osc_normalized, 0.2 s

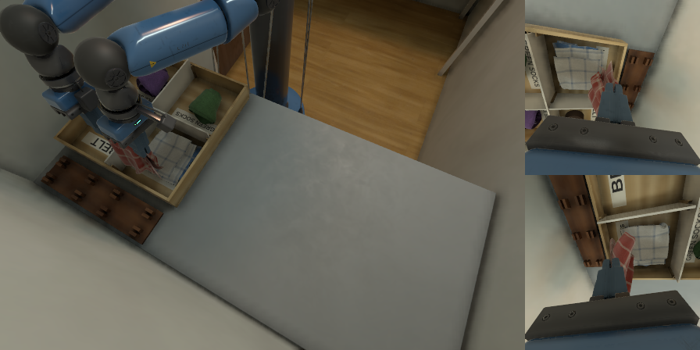R 578 -60 218, 20 10 -97, -98 -3 -21, 2. L 575 62 217, 21 -9 -97, 98 2 21, 2. Base. Camera 664 456 731, -30 -22 -93, -50 86 -4

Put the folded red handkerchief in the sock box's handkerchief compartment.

[-0.003, -0.001, -0.134, 0.000, 0.000, 0.000, 1.00, -0.001, 0.002, -0.134, 0.000, 0.000, 0.000, 0.88, 0.000, 0.000, 0.000]
